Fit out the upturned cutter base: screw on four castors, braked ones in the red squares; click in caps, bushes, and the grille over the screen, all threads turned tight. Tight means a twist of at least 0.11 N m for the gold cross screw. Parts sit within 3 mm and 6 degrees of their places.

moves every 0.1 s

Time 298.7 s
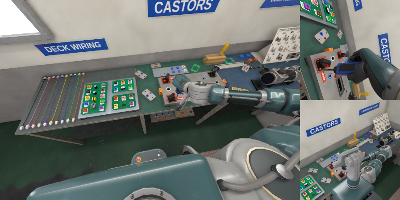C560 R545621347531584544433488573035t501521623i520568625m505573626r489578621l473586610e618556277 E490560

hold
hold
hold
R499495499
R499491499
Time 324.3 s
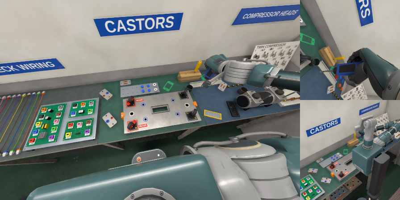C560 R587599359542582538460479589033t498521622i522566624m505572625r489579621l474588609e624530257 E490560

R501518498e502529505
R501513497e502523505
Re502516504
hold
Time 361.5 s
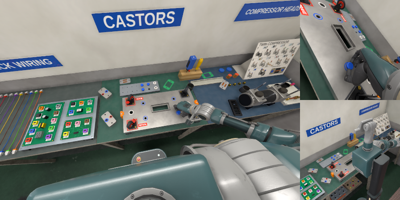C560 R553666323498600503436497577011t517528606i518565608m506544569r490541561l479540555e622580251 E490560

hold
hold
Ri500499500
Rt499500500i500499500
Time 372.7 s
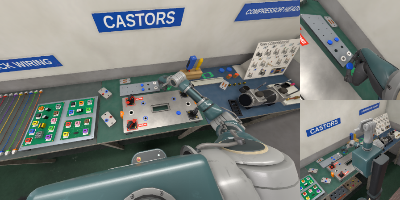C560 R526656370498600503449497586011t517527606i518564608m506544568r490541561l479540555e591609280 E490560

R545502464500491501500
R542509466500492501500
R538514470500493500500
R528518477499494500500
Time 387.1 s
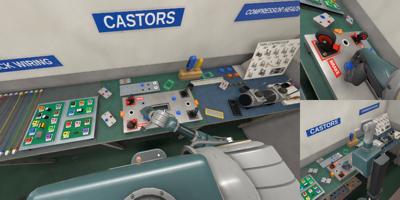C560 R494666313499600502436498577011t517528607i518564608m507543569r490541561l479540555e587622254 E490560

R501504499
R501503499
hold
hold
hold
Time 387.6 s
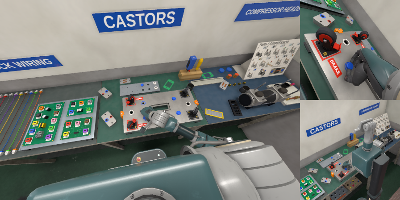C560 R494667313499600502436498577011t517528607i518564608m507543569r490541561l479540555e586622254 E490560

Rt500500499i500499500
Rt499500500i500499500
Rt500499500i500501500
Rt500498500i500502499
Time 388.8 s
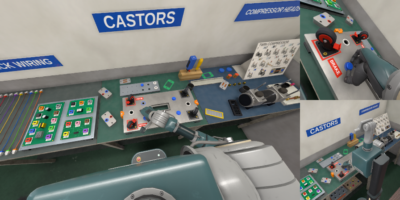C560 R494667313499600502436498577017t517524607i517569608m507543573r490540565l478539558e587622254 E490560

R501494500499500499500
R501491500
R500491500499500499500
hold
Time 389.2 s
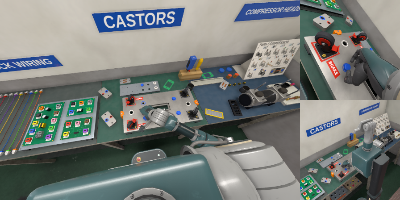C560 R494663313500600501436499577017t517524607i517569608m507543574r490540566l478539559e586622255 E490560

hold
hold
R501502499t500505500i500495500
R501503499
R501503499t501504500i501495500
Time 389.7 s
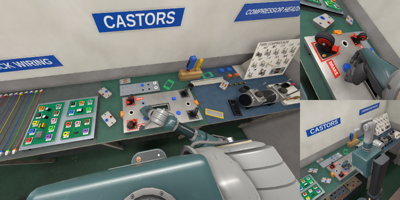C560 R494664313500600500436500577011t517528607i518564608m507543574r490540566l478539559e586623256 E490560

R501503499t501502500i501495500
Rt500502500i500495500
R502502499t500502500i500495500
R502502499t500503500i501495500
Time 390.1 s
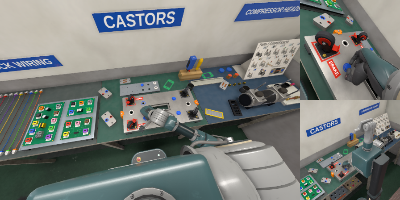C560 R494664313500600500436500577005t517531607i518559608m507543574r490540566l478539559e586623255 E490560

Rt500504500i501495500
R501502499t500504500i501495500
R501502499t500504500i500495500
R501503499
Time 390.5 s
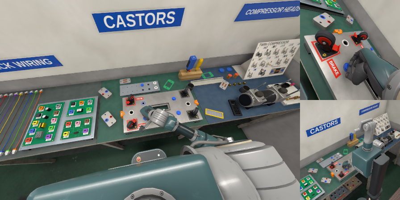C560 R494665313500600500436500577000t518535607i519553608m507543574r490540566l478539559e586623255 E490560

R502505498t500503500
R503509497t500503500i500499500
R504513496t500503500
R505517496t500503501
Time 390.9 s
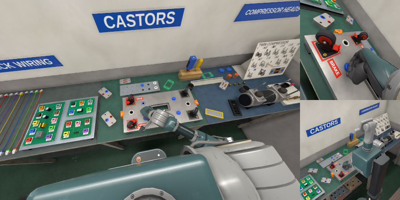C560 R494666313499600501436498577000t517540605i519551606m507543574r490540566l478539559e586623255 E490560

R505520495t500503501
R506523494
R506525494
R506525494
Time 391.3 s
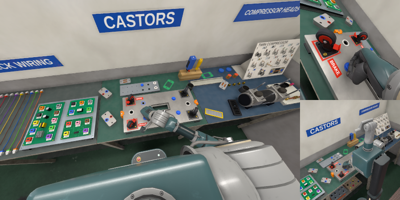C560 R494666314498600502436496577000t517541604i520552605m507543574r490540566l478539559e586623255 E490560

R506525494
Rt501501503
R501501500500500500500
Rt501498503i499503503
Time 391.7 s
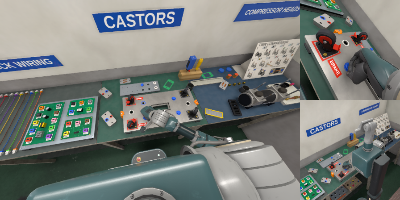C560 R494665313497600502436497577000t517540606i519552608m507543574r490540566l478539559e587622254 E490560

Rt501500500i500500501m500500499r500500499
Rt500502499i500498499m500500497r500500497l501500498
hold
R501502498i500498500
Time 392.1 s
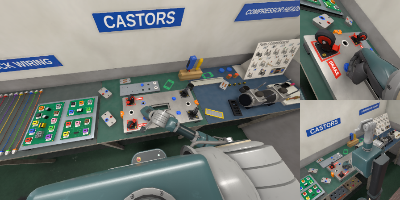C560 R494665313497600503436496577000t517540605i519552607m507543571r491540564l479539558e587622254 E490560

R501498501499500499500t500495501i499505501m499500500
R500493506499501499500t500487502i498515501m500500502r500500502l500500502
R499487517499503499500t500485500i498519500m500500502
R498485528499504498500t499486501i498514500m500500502
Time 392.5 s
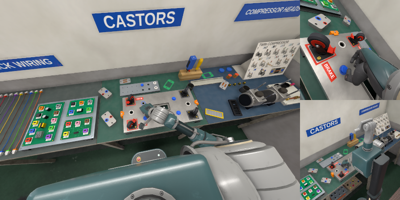C560 R493662318499600501438498579014t517527606i517568607m506543573r491540565l479539559e585623257 E490560

R496486541499505499500t500492501m500500502r499500501
R495490550500506500500t500496500
R494494555500507500500t500499499r500500501
R494498556501508500500
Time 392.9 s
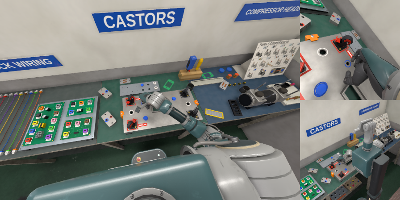C560 R491658338500600500445500584021t517522606i517572608m507543574r490540566l479539559e576624269 E490560

R494499557501508500500
R495501557501507501500
R495503557501507501500
R495507555501507501500
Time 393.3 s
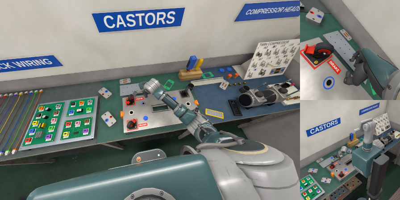C560 R488659362499600500454499589021t517522606i517572608m507543574r490540566l479539559e564622282 E490560

R494513554502507500500
R495518552502507500500
R496522547501507500500
R497525539501506500500
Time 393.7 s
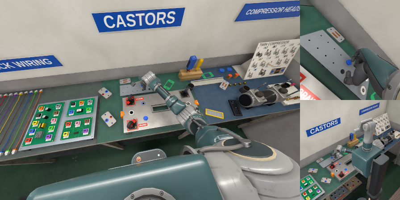C560 R485666382499600501463499593021t517522606i517572608m507543574r490540566l479539559e552618292 E490560

R498525528501505500500
R499523517
R501518507
R502514501
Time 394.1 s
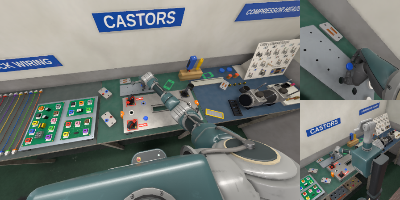C560 R484674389499600501466499594021t517522606i517572608m507543574r490540566l479539559e543615297 E490560

R502509498
R501505498
hold
R502504498500501500500
hold
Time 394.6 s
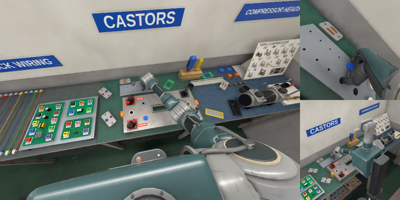C560 R484675390499600502466498594021t516522606i517572607m507543574r490540566l479539559e542615297 E490560

Rt501500501
Rt501503501i500497501
Rt501504501i500496501
Ri501495500
Rt501504500i501495500
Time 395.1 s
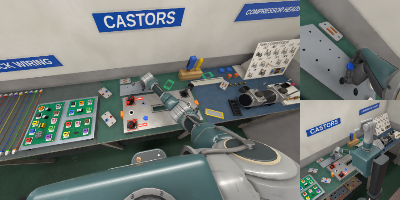C560 R484675390499600502466498594016t517524606i517567607m507543574r490540566l479539559e542615297 E490560

Ri501495500
hold
R502504497i500500501
Rt500500501i500499499m500500499r500500499
Rm500500497r500500497l500500498
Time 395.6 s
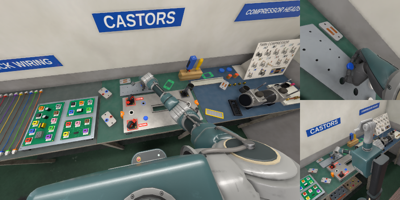C560 R484675390499600502466498594012t517527606i518564607m507543574r490540566l479539559e542615297 E490560

Rt500501500i500497500
Rm500500497r500500497l500500497
Rm500500497r500501498
Rr500501498l500501498
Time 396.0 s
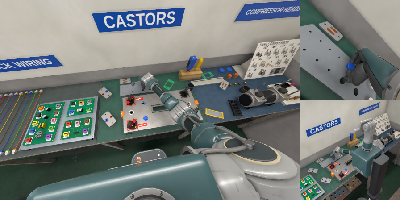C560 R484675390499600502466498594012t517527606i518564607m507543570r490540562l479539556e542615297 E490560

Rm500500498
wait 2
R502503497
R502501497
R502498497
R502494497
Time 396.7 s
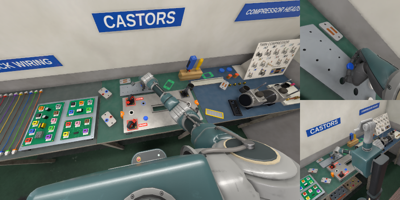C560 R484675389499600502466498594012t517527606i518564608m507543568r490541561l478540555e543615297 E490560

R502488495e500495506
R502483491500498500500
R503478483500496500500t501502500i501497499
R503476474500495500500
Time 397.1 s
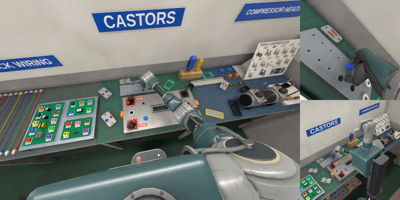C560 R484669386499600502464498593012t517527606i518564608m507543568r490541561l478540555e548616295 E490560

R504475464500493500500
R505476457500491500500
R506479452500490501500
R506485449499489500500
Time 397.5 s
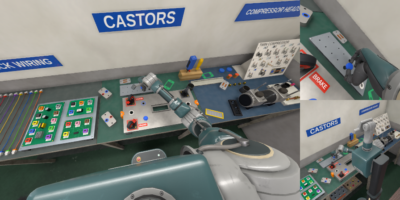C560 R486658370499600503454497589011t518528607i518564608m507543568r490541561l478540555e559620288 E490560

R506493447499489500500
R505501448499490500500
R505509452499491500500
R505515460499492500500
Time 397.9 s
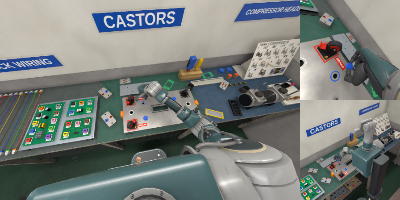C560 R488658350499600502442498581011t518528607i518564608m507543568r490541561l478540555e570623278 E490560

R504517470500493500500t499502498
R503516480500495500500
R502511490
R501507496
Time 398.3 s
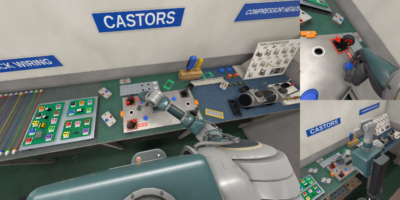C560 R489664341499600502436498577011t517528607i518564608m507543568r490541561l478540555e574623272 E490560

R501503498499500501500
R501502499
R502501499500500500500
hold
